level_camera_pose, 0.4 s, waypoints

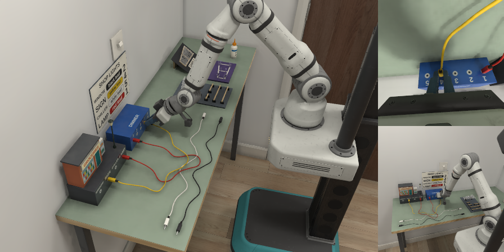R -145 920 1144, -69 69 21, -29 0 -96, 10. Camera 971, 1 64 77, 100 -1 0
R464730536431569521471500404010

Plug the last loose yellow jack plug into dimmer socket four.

R464730536431569521471500404022
